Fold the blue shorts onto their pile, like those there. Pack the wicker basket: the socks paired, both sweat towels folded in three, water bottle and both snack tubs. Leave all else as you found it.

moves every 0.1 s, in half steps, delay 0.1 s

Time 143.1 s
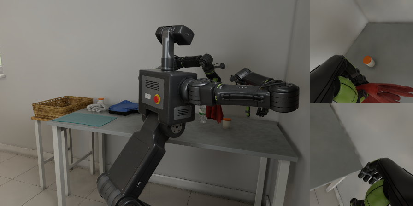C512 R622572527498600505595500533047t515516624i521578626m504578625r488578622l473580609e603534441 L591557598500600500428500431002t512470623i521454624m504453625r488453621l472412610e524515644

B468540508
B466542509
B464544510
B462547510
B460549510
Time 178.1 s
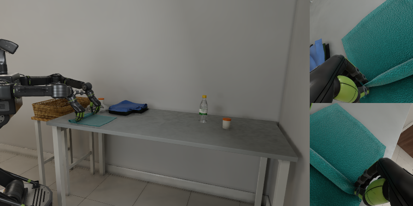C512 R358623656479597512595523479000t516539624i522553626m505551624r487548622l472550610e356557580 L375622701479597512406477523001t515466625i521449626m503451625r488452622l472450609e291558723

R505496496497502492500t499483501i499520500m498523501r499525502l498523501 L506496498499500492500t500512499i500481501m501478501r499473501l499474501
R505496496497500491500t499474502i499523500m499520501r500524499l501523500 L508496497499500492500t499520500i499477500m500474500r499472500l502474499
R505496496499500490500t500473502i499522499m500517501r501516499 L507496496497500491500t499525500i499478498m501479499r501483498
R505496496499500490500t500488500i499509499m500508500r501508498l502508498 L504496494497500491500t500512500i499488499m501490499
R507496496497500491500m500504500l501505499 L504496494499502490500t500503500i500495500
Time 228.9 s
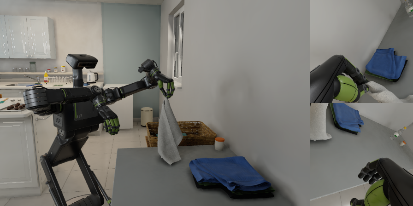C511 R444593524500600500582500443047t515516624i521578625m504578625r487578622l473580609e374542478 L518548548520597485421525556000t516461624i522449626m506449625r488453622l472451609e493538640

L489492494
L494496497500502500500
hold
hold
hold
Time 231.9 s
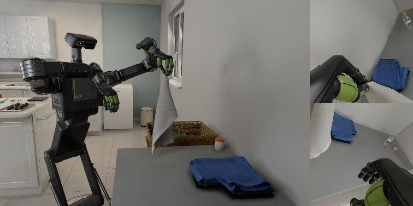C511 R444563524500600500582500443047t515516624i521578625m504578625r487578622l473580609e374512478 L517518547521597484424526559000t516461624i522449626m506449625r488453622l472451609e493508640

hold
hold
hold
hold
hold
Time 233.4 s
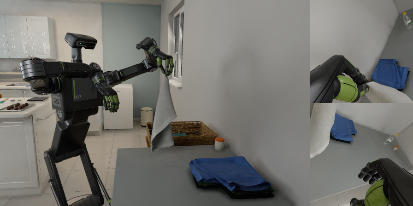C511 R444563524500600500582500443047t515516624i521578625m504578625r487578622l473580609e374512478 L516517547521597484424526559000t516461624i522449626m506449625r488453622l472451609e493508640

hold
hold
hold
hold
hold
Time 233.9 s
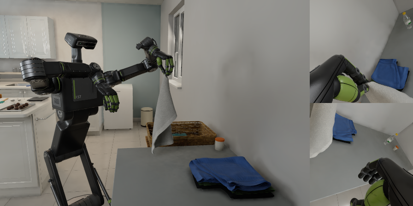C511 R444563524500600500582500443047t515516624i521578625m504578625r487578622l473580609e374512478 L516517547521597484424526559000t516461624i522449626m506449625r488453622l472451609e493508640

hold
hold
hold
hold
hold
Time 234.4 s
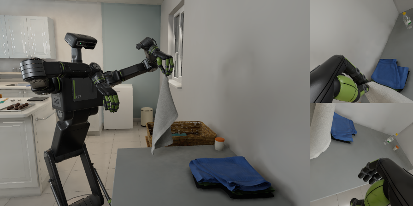C511 R444563524500600500582500443047t515516624i521578625m504578625r487578622l473580609e374512478 L516517547521597484424526559000t516461624i522449626m506449625r488453622l472451609e493508640

hold
hold
hold
hold
hold
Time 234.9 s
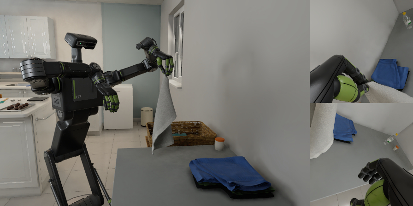C511 R444563524500600500582500443047t515516624i521578625m504578625r487578622l473580609e374512478 L516517547521597484424526559000t516461624i522449626m506449625r488453622l472451609e493508640

hold
hold
hold
hold
hold
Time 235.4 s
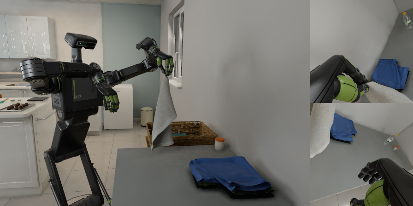C511 R444563524500600500582500443047t515516624i521578625m504578625r487578622l473580609e374512478 L516517547521597484424526559000t516461624i522449626m506449625r488453622l472451609e493508640

hold
hold
hold
hold
hold
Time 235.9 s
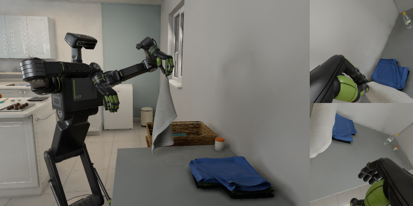C511 R444563524500600500582500443047t515516624i521578625m504578625r487578622l473580609e374512478 L516517547521597484424526559000t516461624i522449626m506449625r488453622l472451609e493508640

hold
hold
hold
hold
hold
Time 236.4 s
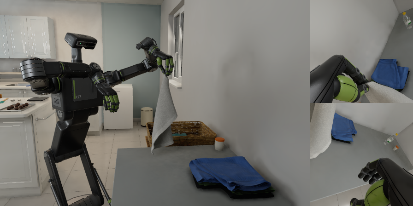C511 R444563524500600500582500443047t515516624i521578625m504578625r487578622l473580609e374512478 L516517547521597484424526559000t516461624i522449626m506449625r488453622l472451609e493508640

hold
hold
hold
hold
hold
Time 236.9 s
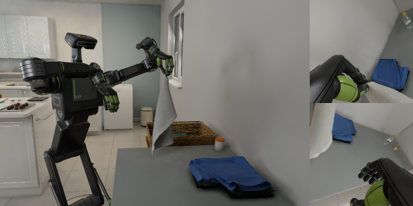C511 R444563524500600500582500443047t515516624i521578625m504578625r487578622l473580609e374512478 L516517547521597484424526559000t516461624i522449626m506449625r488453622l472451609e493508640

hold
hold
hold
hold
hold
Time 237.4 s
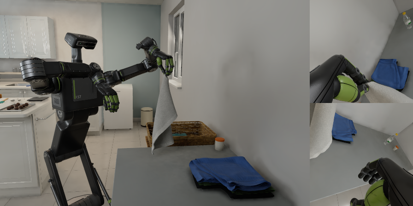C511 R444563524500600500582500443047t515516624i521578625m504578625r487578622l473580609e374512478 L516517547521597484424526559000t516461624i522449626m506449625r488453622l472451609e493508640

hold
hold
hold
hold
hold
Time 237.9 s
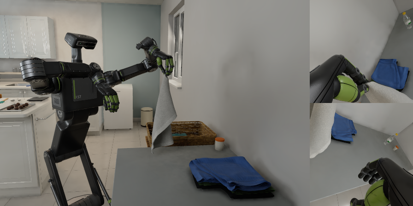C511 R444563524500600500582500443047t515516624i521578625m504578625r487578622l473580609e374512478 L516517547521597484424526559000t516461624i522449626m506449625r488453622l472451609e493508640

hold
R498498498502500498500t500494500i500506500m500506500r500506500l500506500 L496496499500504500500
R501498496504502497500 L496496499500506500500
R503500494505502495500r500505500 L496498499502510500500
R505500493507502493500 L496498501502514498500
R507500493509504491500 L496496501502518498500
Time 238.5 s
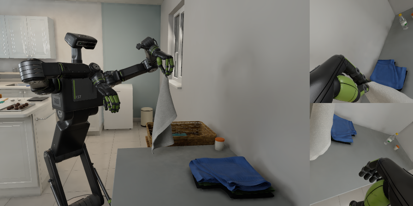C511 R445563523504600504581499442058t515510624i521583625m504584625r487584622l473586609e372513477 L516518547520597484428526565000t516461624i522449626m506449625r488453622l472451609e493508641

R509498491511504489500 L494496501502522498500
R509498491511504489500 L494498501502522500500
R509500489511504489500 L496498499502522498500
R509502491511504489500 L496496499502522498500
R509500489509504491500 L496496499504522499500
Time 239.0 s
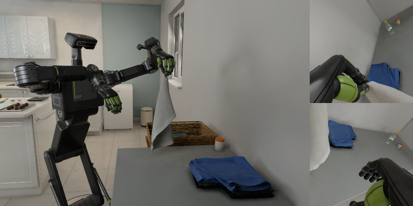C511 R449563521513598514579498438059t515510624i521584625m504584625r487584622l473586609e368518475 L516517546517597482443525578000t516461624i522449626m506449625r488453622l472451609e493511643

R509500491509504491500 L496498501504520501500
R509500491511504489500 L494498501502520500500
R507500491511504489500 L496498501502522498500
R509500491511504489500 L496496499502522498500
R509500489511504489500 L494496499502522498500
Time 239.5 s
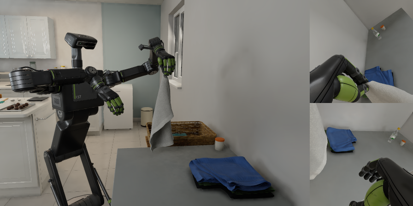C511 R453564519522595523576498435059t515510624i521584625m504584625r487584622l473586609e364523473 L515517546514597482459523589000t517461624i522449626m506449625r488453622l472451609e494513644

R509502491511504489500 L494498499502522498500
R509500491509504489500 L496498499504520501500
R509500491511504489500 L496496499504520501500
R509500491511504489500 L494496499502522498500
R509502491511504489500 L494498501502522498500
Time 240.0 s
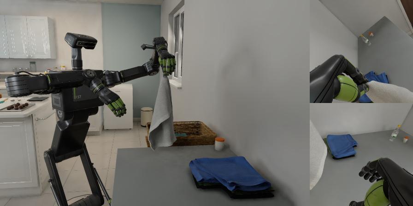C511 R456564517532589532574498432059t515510624i521584625m504584625r487584622l473586609e361528471 L515517546511598482478520595000t517461624i522449626m506449625r488453622l472451609e495514642

R509502491511504489500 L496498501502522498500e501498492
R509500491511504489500 L496498501502522498500
R509500491509504489500 L496496499502520500500
R509500491509504489500 L496498499504520501500
R509502491511504491500 L494498499504522499500
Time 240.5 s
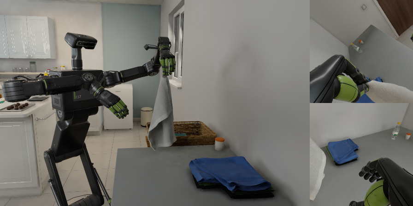C511 R460564515541582539571498430059t515510624i521584625m504584625r487584622l473586609e358532470 L514517546508598482497518598000t517461624i522449626m506450625r488453622l472451609e495514640

R509502491511504491500 L494498499502522498500
R509502493511504489500 L496496501502522498500
R509500493511504489500 L496496501504520499500
R509500493509504491500 L494498501504518501500
R507500493507504491500 L496498499502516500500
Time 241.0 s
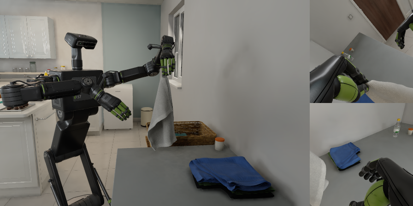C511 R464565513549574545568500427059t515510624i521584625m504584625r487584622l473586609e356537470 L514517546506599484516515598000t517461624i522449626m506450625r488453622l472451609e495515635

R505500495507502493500 L496498499500514500500
R502500496504502497500 L496498501502510498500
R500498500502502498500
hold
hold
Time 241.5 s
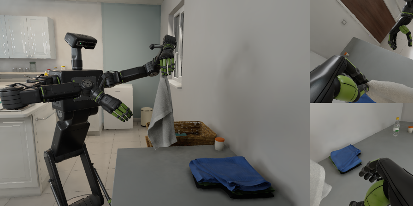C511 R465565512553571547567500426059t515510624i521584625m504584625r487584622l473586609e356539470 L514517546505599485523514596000t517461624i522449626m506450625r488453622l472451609e495515634

hold
hold
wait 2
L496498501
hold
hold
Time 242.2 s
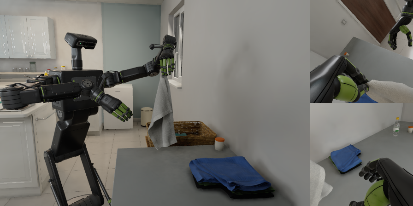C511 R465565512553571547567500426059t515510624i521584625m504584625r487584622l473586609e356539470 L513518546505599485523514596000t517461624i522449626m506450625r488453622l472451609e495515634

hold
hold
hold
hold
hold
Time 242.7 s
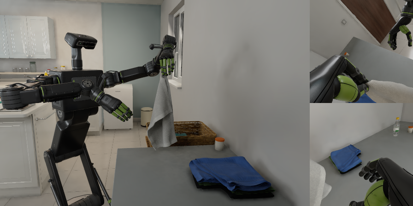C511 R465565512553571547567500426059t515510624i521584625m504584625r487584622l473586609e356539470 L513518546505599485523514596000t517461624i522449626m506450625r488453622l472451609e495515634

hold
hold
hold
hold
hold
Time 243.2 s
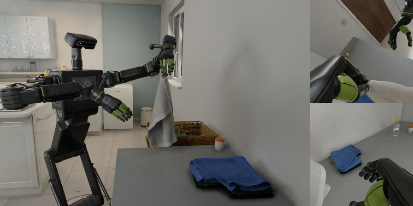C511 R465565512553571547567500426059t515510624i521584625m504584625r487584622l473586609e356539470 L513518546505599485523514596000t517461624i522449626m506450625r488453622l472451609e495515634

R498498500500498500500 L494498501498504500500
R502498500500496500500 L492498503498506498500
R504496499500494500500 L489498507499510496500
R506496499500492500500 L485496506499514496500
R506494499500490500500 L483498508499518496500
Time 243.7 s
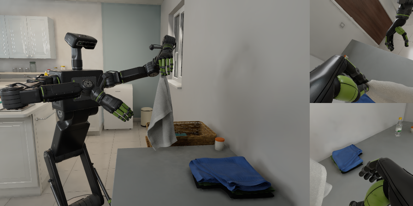C511 R466565512550571549570500429059t515510624i521584625m504584625r487584622l473586609e356538470 L512518547506598483530514594000t517461624i522449626m506450625r488453622l472451609e496515634

R508496497500488500500 L481498508499520494500
R508496497500488500500 L481498508499520494500
R508494497500488500500 L479496507499520494500
R508492499500488500500 L479496507499522494500
R510494499500488498500 L479498509499522494500e500498498
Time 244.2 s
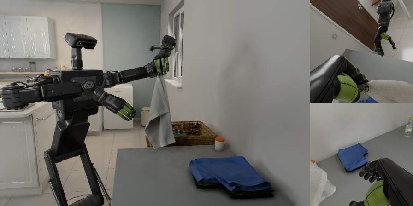C511 R469564511544571555577500437059t515510624i521584625m504584625r487584622l473586609e357537470 L507517549508598480548513587000t517461624i522449626m506450625r488453622l472451609e496516634

R510494499500488498500 L479498509499520494500e500498498
R508496497500488500500e510488501 L481498508499520494500e498500500
R508494497500488500500 L481498508499520494500
R508494497500490500500 L481496508499520494500
R508494499500490500500 L479496507499522494500
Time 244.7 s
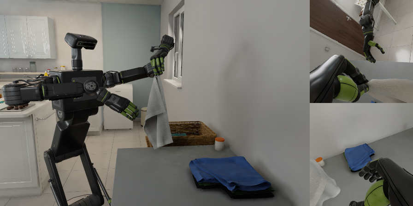C511 R472563510539571559584500445059t515510624i521584625m504584625r487584622l473586609e359535471 L503517550510597477564511576000t517461624i522449626m506450625r488453622l472451609e496516634

R510494499500488500500 L479498507499522494500
R510494497500488500500 L479498509499520494500
R508496499500488500500 L481498510499520496500
R508496499500488500500 L481498510499520496500
R508494499500488500500 L481498508499520494500
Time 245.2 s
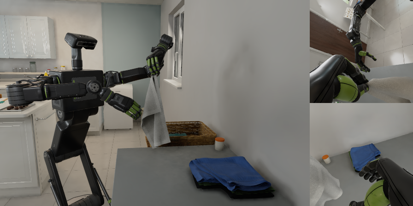C511 R475562510532571563589500455059t515510624i521584625m504584625r487584622l473586609e363536471 L498517552510596474578509562000t517460624i522449626m506450625r488453622l472451609e496517634

R508494497500488500500 L479498507499520494500
R508494497500488500500 L479498507497522494500
R510494497500488500500 L481498508499522494500
R510494499500488500500 L481498510499520494500
R508494499500490500500 L481498510499520494500
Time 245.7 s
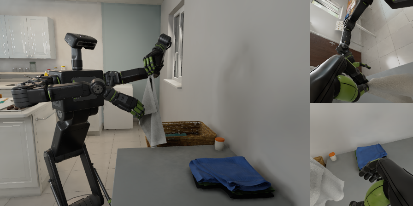C511 R478561509525571566594500465059t515510624i521584625m504584625r487584622l473586609e368537472 L494518554510595470589505546000t517460624i522449626m506450625r488453622l472451609e496518632

R508496499500490500500 L481498508499520494500
R508494499500490498500 L481498506499518494500
R506494499500490500500 L483498506499516496500
R504496501500492500500 L487498506498512498500
R502496500 L489498505500508498500e498494502
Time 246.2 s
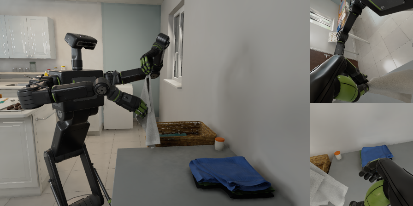C511 R480560509519571568596500473059t515510624i521584625m504584625r487584622l473586609e371539474 L490518556510594468595501532000t517460624i522449626m506450625r488453622l472451609e496518631

R500498500500498500500 L494498503500504498500e498492502
L496496501e501498496
hold
hold
hold
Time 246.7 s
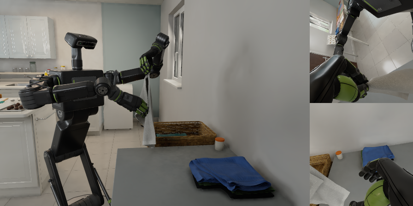C511 R481560509518571568597500475059t515510624i521584625m504584625r487584622l473586609e373539474 L490517556510594467595500530000t517460624i522449626m506450625r488453622l472451609e496517632

hold
hold
hold
hold
hold
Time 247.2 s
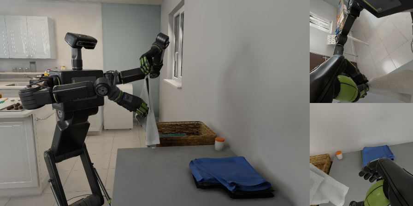C511 R481560508518571568597500474059t515510624i521584625m504584625r487584622l473586609e373539474 L490518556510594467595501530000t517460624i522449626m506450625r488453622l472451609e496517632

hold
hold
hold
hold
hold
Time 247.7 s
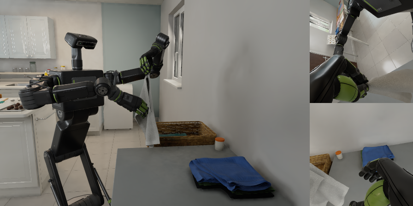C511 R481560508518571568597500474059t515510624i521584625m504584625r487584622l473586609e373539474 L490518556510594467595501530000t517460624i522449626m506450625r488453622l472451609e496517632

hold
hold
hold
hold
hold
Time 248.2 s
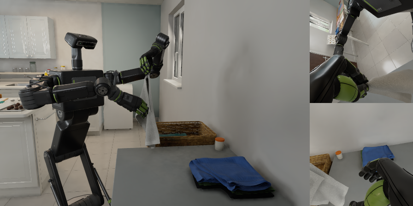C511 R481560508518571568597500474059t515510624i521584625m504584625r487584622l473586609e373539474 L490518556510594467595501530000t517460624i522449626m506450625r488453622l472451609e496517632

hold
hold
hold
hold
hold
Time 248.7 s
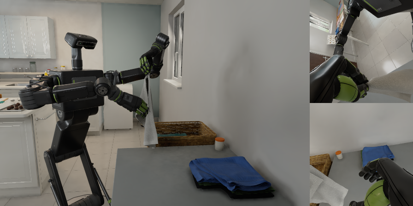C511 R481560508518571568597500474059t515510624i521584625m504584625r487584622l473586609e373539474 L490518556510594467595501530000t517460624i522449626m506450625r488453622l472451609e496517632

hold
hold
hold
hold
hold
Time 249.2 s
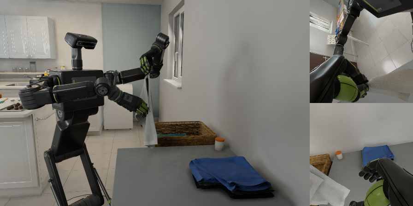C511 R481560508518571568597500474059t515510624i521584625m504584625r487584622l473586609e373539474 L490518556510594467595501530000t517460624i522449626m506450625r488453622l472451609e496517632

hold
hold
hold
hold
hold
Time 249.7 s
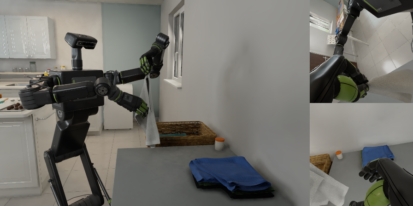C511 R481560508518571568597500474059t515510624i521584625m504584625r487584622l473586609e373539474 L490518556510594467595501530000t517460624i522449626m506450625r488453622l472451609e496517632

hold
hold
hold
hold
hold
hold
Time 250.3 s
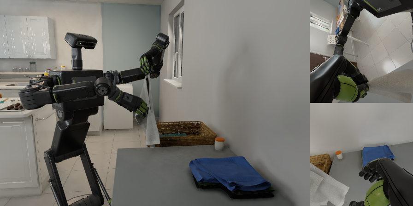C511 R481560508518571568597500474059t515510624i521584625m504584625r487584622l473586609e373539474 L490518556510594467595501530000t517460624i522449626m506450625r488453622l472451609e496517632

hold
hold
hold
hold
hold
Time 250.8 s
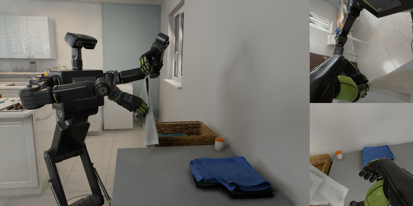C511 R481560508518571568597500474059t515510624i521584625m504584625r487584622l473586609e373539474 L490518556510594467595501530000t517460624i522449626m506450625r488453622l472451609e496517632

hold
hold
hold
R494498501t500498500i500502500m500502500r500502500l500502500 L496496499500496500500
R492498501500502500500l500501500 L496496499500490500500
R490500501500504500500i500502500l500501500 L496494498500484500500
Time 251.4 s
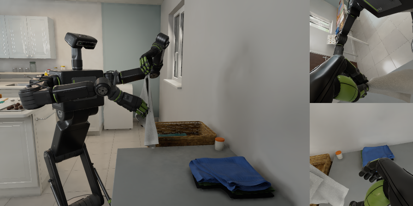C511 R480560508518571568597500474061t515509624i521585625m504585625r487585622l472588609e372539474 L490517556510594468595501532000t517460624i522449626m506450625r488453622l472451609e496517632

R488502502500506500500 L497492496502478500500
R484502502500506498500l500501500 L497490496502472500500
R482502502500506498500 L499490494500468502500
R482504502500506500500 L499490494500466502500
R484504502500506500500 L499492494502466502500
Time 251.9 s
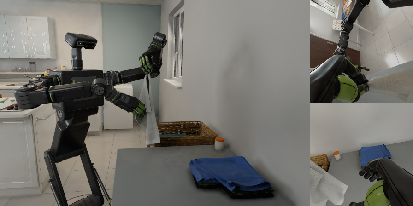C511 R477561509522570568595500469063t515508624i521586625m504586625r487586622l472589609e367539472 L490516554517595472584501554000t517460624i522449626m506449625r488453622l472451609e496516635

R483504504500506500500 L499492494502466502500
R483506504500506500500 L499490494502466500500e494484511
R484504502500508500500 L499490494502466500500
R484504502500508500500 L499492494502466502500
R483504504500506500500e484488496 L499492494500466502500
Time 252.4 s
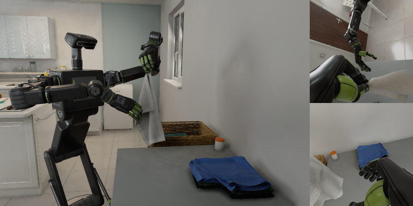C511 R474563509526570566593500463063t515508624i521586625m504586625r487586622l472589609e362538471 L491514553523595480563501577000t517460624i522449626m506449625r488453622l472451609e495513638

R485506504500506500500e488492498 L499492494500468500500
R485506504500506500500 L499494494502468502500
R483506504500506500500 L499492494502466502500
R483510504500508500500 L499496492502466502500
R484506502498510500500 L499494494500466502500
